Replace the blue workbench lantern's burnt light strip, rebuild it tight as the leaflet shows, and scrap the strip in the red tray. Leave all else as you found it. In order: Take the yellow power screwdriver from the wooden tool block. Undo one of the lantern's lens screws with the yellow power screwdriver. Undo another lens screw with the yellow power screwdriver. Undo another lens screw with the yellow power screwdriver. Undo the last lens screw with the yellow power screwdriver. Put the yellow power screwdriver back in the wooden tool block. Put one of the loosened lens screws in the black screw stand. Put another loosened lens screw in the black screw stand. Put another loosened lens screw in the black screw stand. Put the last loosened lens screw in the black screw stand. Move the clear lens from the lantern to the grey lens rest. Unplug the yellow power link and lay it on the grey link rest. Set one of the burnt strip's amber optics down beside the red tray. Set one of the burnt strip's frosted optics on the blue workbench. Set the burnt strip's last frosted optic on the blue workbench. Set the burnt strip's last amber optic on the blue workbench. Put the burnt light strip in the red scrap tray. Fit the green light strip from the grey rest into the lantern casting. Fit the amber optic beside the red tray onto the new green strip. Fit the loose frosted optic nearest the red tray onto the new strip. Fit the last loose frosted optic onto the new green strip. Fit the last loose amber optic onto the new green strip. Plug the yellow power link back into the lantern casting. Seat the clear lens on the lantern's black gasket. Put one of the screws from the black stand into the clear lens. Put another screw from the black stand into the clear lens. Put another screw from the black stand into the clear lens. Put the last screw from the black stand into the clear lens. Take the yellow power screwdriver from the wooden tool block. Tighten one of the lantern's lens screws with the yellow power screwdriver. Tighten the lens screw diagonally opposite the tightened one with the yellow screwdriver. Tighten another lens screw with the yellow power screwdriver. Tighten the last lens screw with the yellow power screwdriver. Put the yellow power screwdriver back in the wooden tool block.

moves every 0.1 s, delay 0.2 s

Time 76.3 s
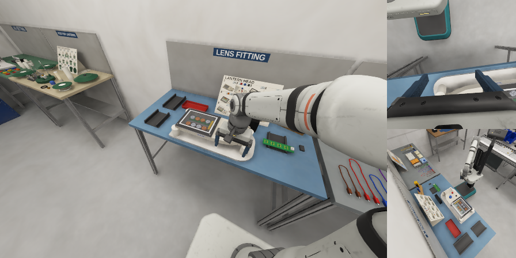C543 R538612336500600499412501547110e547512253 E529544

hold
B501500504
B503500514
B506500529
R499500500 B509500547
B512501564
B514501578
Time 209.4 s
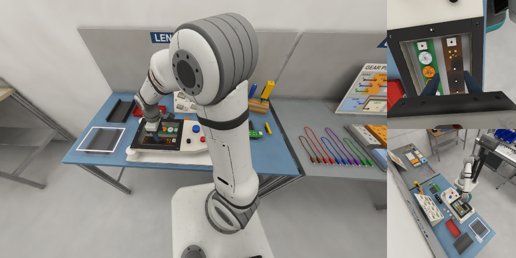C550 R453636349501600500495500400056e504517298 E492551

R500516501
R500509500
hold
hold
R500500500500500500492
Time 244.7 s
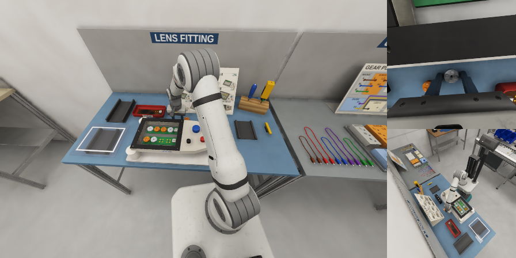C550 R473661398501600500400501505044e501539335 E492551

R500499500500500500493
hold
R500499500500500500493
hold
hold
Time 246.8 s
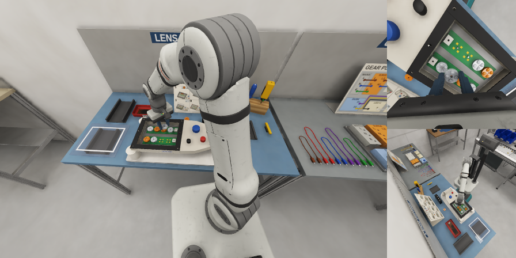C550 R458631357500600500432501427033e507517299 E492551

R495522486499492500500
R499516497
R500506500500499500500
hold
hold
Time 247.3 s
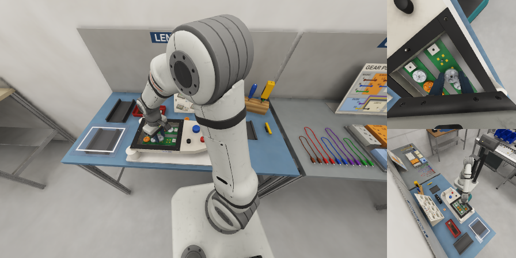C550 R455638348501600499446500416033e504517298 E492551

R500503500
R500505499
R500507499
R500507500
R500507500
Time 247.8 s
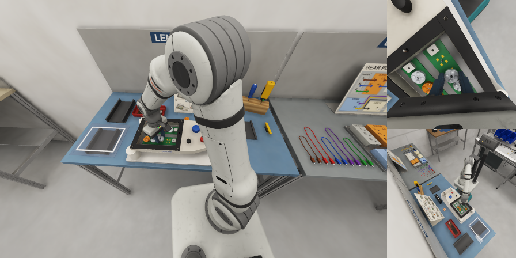C550 R455640348501600500446500416033e503518299 E492551

R500507500
R500505500
hold
hold
R500501500
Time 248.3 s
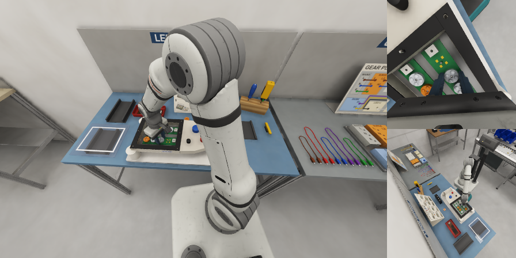C550 R455642348501600500446500416033e502518300 E492551

R500498500
hold
hold
R500498500500500500514
R500498500500500500511
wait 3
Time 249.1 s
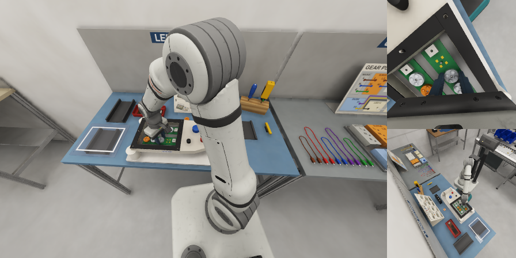C550 R455642348501600500446500416039e502518300 E492551

hold
R500498499
R500490499
R501481501500501501500
R506474511500503501500
R513473522500506500500
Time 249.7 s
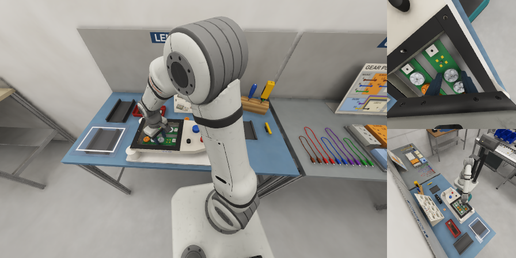C550 R455639348501600500446500416044e505517298 E492551

R521482536500510499500
R526494546500512499500
R529501552500514500500
R529501553501514500500
R530500552501514500500
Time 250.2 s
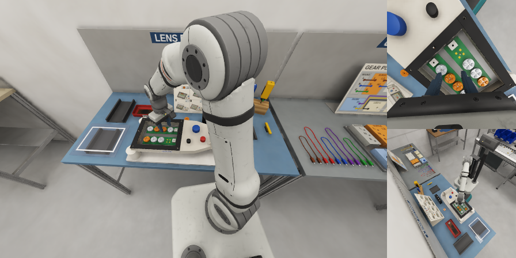C550 R465630365500600499433500425044e509518304 E492551

R530500551500514500500
R530501552500514500500
R529503551501513499500
R525516544501512499500
R519531534501509500500
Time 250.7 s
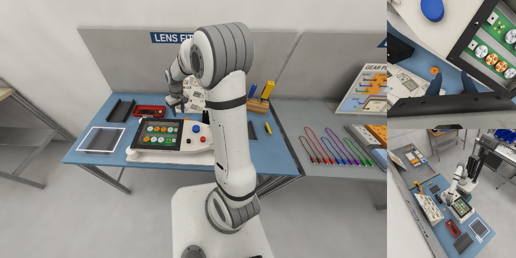C550 R480630392500600499416499445044e511525320 E492551

R510545520501505500500
R503549507
R500542500
R499529499
R499514499
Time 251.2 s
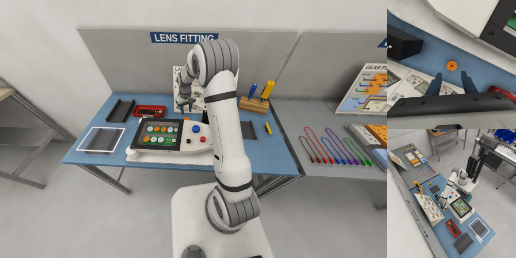C550 R487650405500600500411500455044e510535334 E492551

R499505499500500500500
hold
hold
R501505499
R501511499
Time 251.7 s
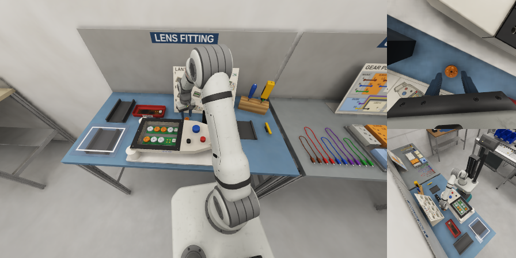C550 R487655404500600500411500455044e509537336 E492551

R500514499
R500511500
R500506499
hold
R500500500
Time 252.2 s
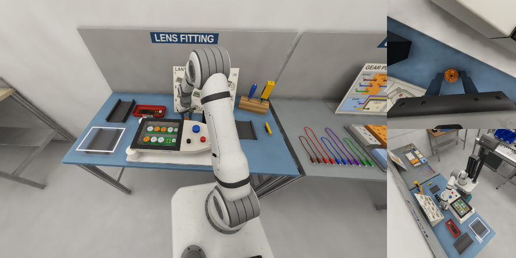C550 R487661404500600500411500455044e509539338 E492551

hold
R500500500500500500493
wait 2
R500499500500500500493
hold
R500500500500500500493
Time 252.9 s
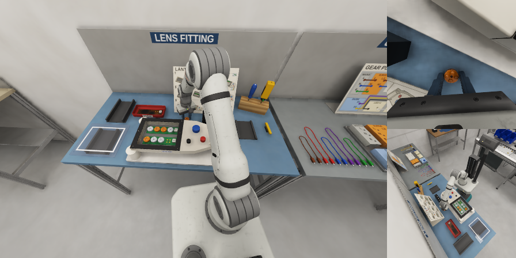C550 R487661404500600500411500455034e509539338 E492551

R500500500
hold
R500498500
R500488500
R500475500
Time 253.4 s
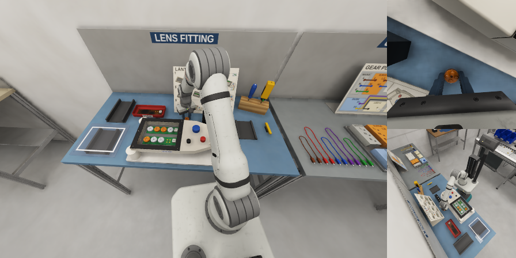C550 R487660404500600500411500455033e509539338 E492551

R500458499
R500447497
R496443489500498500500
R492448478500494500500
R484467461500489500500
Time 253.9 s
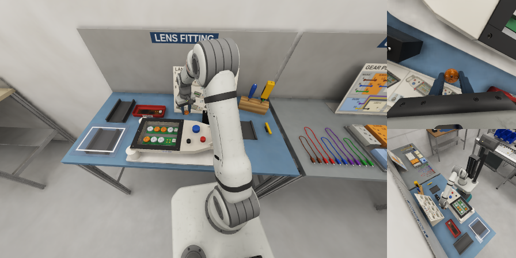C550 R487639402500600500411500454033e512529327 E492551

R479487447499486500500
R476498440499484500500
R475500439499484500500
R476500438499484500500
R476501439499484500500
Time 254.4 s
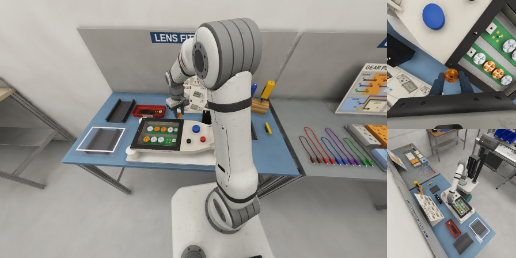C550 R476630376500600500426500433033e512518307 E492551

R477505442500484500500
R479510449500486500500
R486518466499491500500
R493522485499496501500
R498517496
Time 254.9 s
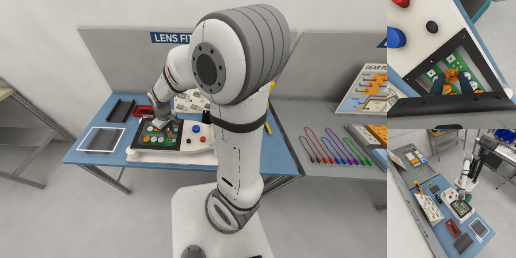C550 R465634349501600501445501417033e511514295 E492551

hold
hold
hold
R501503500
R501505499
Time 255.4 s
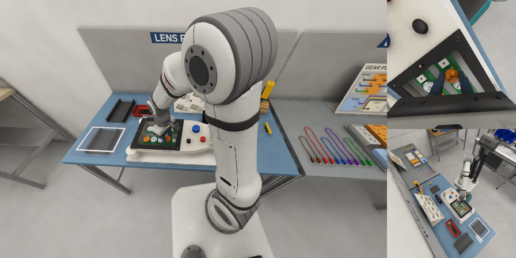C550 R465638348500600500445500416033e509515296 E492551

R501507499
R500508500
R500508500
R500507500
R500504500
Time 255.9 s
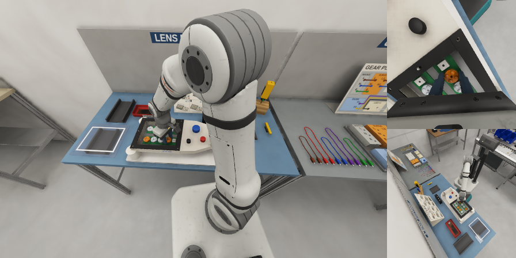C550 R465641348500600500445500416033e508516298 E492551

hold
hold
R500501499
R500499499
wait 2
R500498499500500499515
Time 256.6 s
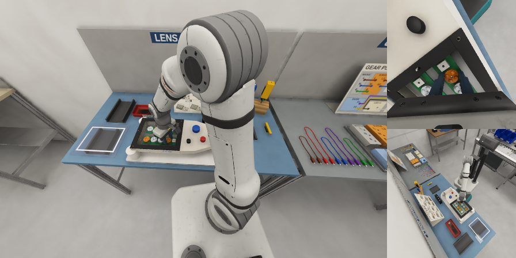C550 R465642348500600500445500416033e508516298 E492551

R500498499500500499511
hold
hold
hold
hold
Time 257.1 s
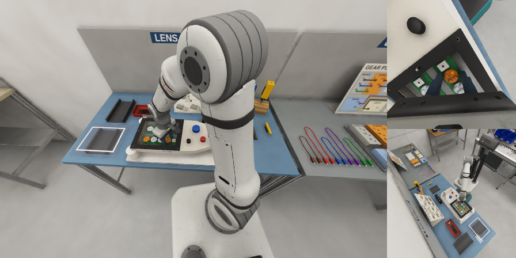C550 R465641348501600500445501416044e508516298 E492551

R500494500
R501484500
R501475500
R500472500
R500479500
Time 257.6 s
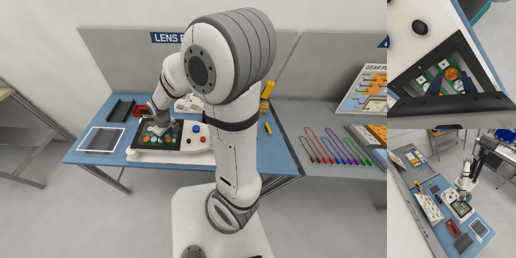C550 R465635348501600500445501416044e511515294 E492551

R500490500
hold
hold
R509493502500499500540
R521486504500498500540
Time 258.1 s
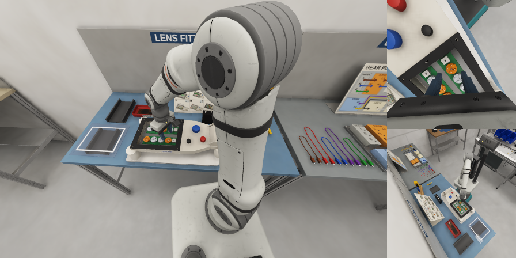C550 R465630348501600500445501416044e513513292 E492551

R535478507500496500540
R545474510500495500540
R553475512500495500540
R558479513500495500500
R560485513500494499500
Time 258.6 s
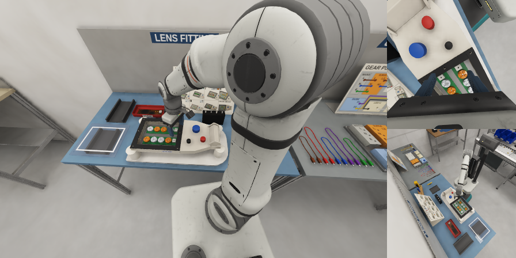C550 R484619352500600500451500413081e524511283 E492551

R560491514500494499500
R561498514500494499500
R562503514500494499500
R561509514500494499500
R560514514500494498500
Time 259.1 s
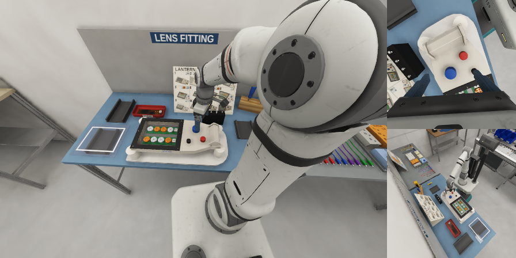C550 R516615359499600500461499408103e530510279 E492551

R560517514501494498500
R560518514501494499500
R560518513500494499500
R560518514500494499500
R560518514500494499500
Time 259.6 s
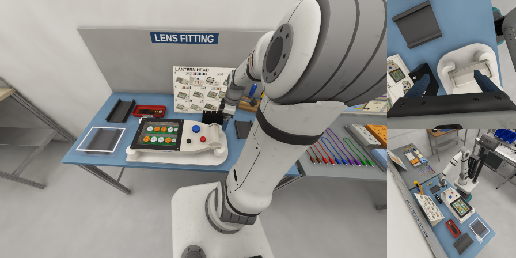C550 R547624366499600500471499404103e534511290 E492551

R560518514500495499500
R560519514500495498500
R559519514501494498500
R559518514501494499500
R560518513500494499500
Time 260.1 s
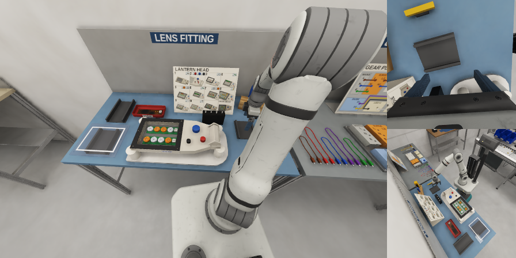C550 R578633373500600500481500402103e547517306 E492551

R560519513500494499500
R559519514500494499500
R557521513500495499500
R552524512500495499500
R534526508
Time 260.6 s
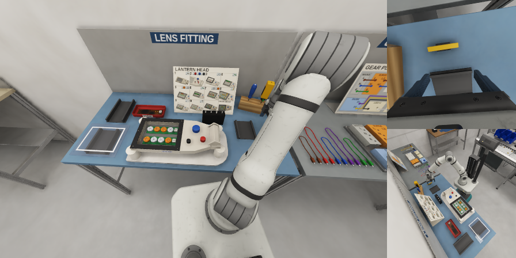C550 R608643380500600499492499400103e565528319 E492551

R516525504
R504516502
hold
hold
R500500499500499500500
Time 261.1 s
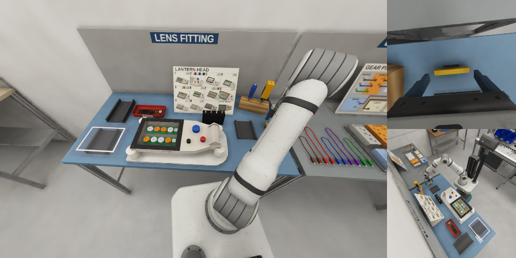C550 R618652382500600499494499400103e572536324 E492551

hold
R500500500
R500501500
R501506500
R502512500500499500500
R501513500
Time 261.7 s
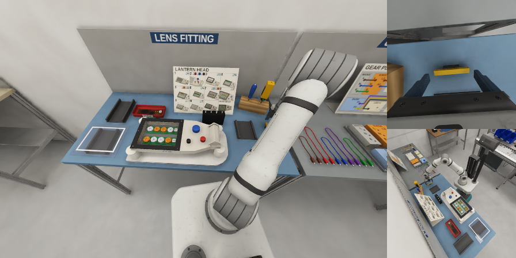C550 R618653382500600499495499400103e573536324 E492551

R500511500
R500506499
hold
R500500500
hold
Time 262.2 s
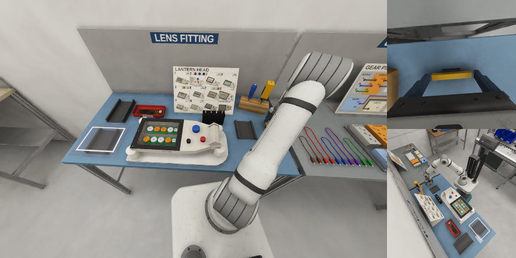C550 R618658382500600499496499400103e574538326 E492551

R500500500500500500492
hold
hold
R500500500500500500492
R500500500500500500492
R500500500500500500492
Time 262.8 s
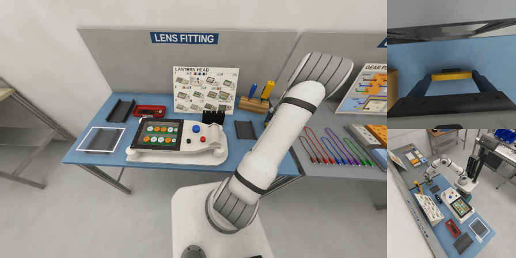C550 R618658382500600499496499400092e574538326 E492551

hold
R500500500500500500492
R500498500
R500490500
R497480499
R485470497
R471464495
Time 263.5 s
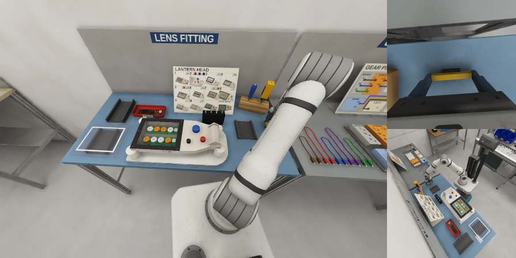C550 R618655382500600499496499400091e573536324 E492551

R456464492
R447467490
R443470490
R442471490
R441472490500500501500
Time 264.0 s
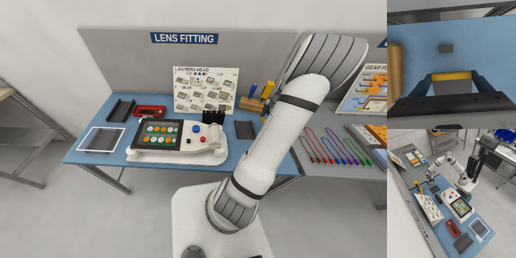C550 R598638378501600500496500400091e556522313 E492551

R440474489
R439477489
R438480489
R437483489
R437485489
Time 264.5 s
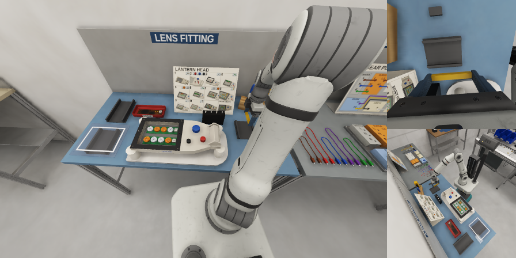C550 R567624373501600500496500400091e539513297 E492551

R436488489
R435491489
R435494489
R435497489500501501500
R435501489
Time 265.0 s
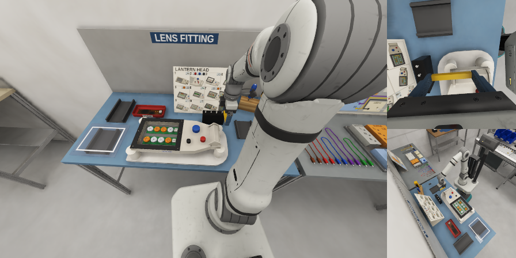C550 R534617367502600500496500400091e531511286 E492551

R435504489
R435507489499500502500
R435510489
R435512490
R437514490
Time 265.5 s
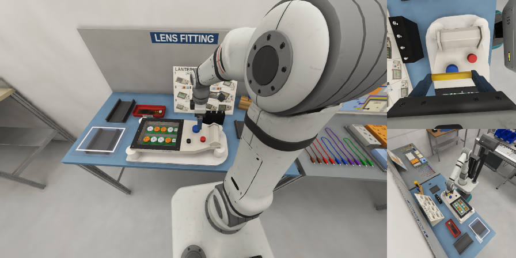C550 R500619361501600500495500400091e525511287 E492551

R448522491
R462529494
R479531497
R491527499
R498516500
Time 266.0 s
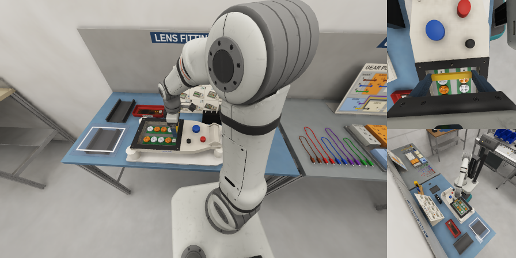C550 R474630356501600500495500400091e514514296 E492551

hold
hold
hold
R501503500
R501506500
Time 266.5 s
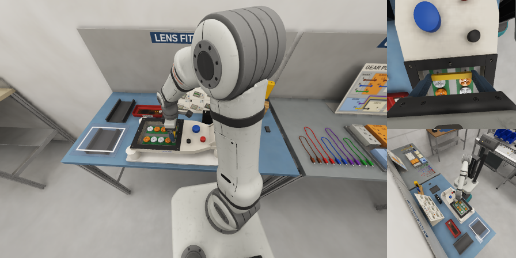C550 R473636356500600500495500400091e512515298 E492551

R501507501
R500507501
R500507500
R500507500
hold
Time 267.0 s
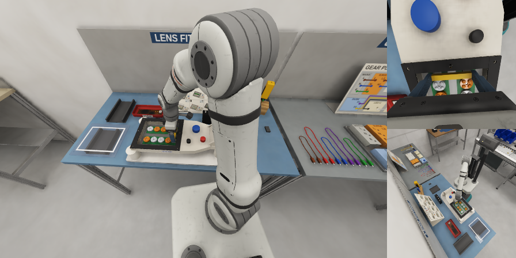C550 R473639356500600500495500400091e511516300 E492551

hold
R500501500
R500499500
hold
hold
R500499500500500500514
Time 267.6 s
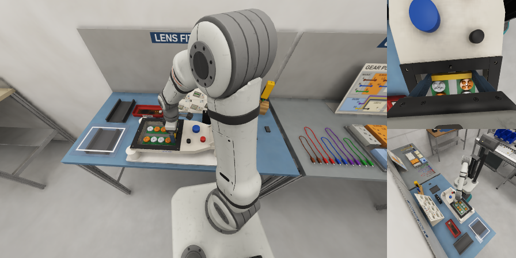C550 R473639356500600500495500400091e511516300 E492551

R500499500500500500511
hold
hold
R500494500
R500485500
R500477500
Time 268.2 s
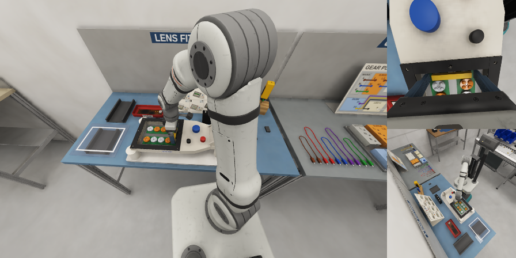C550 R473639356501600500495500400102e511516300 E492551

R500475500
R500481499
R500490500
hold
hold
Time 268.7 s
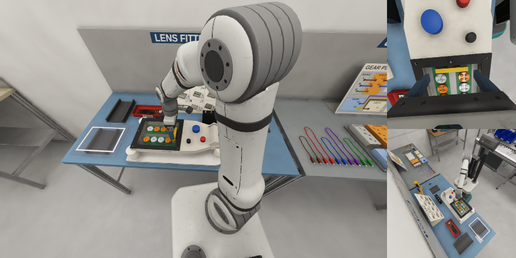C550 R473629356500600500495500400102e515514294 E492551

hold
R488498496504500500492
R474496493508500500500
R458493488512500499500
R447491486515500499492
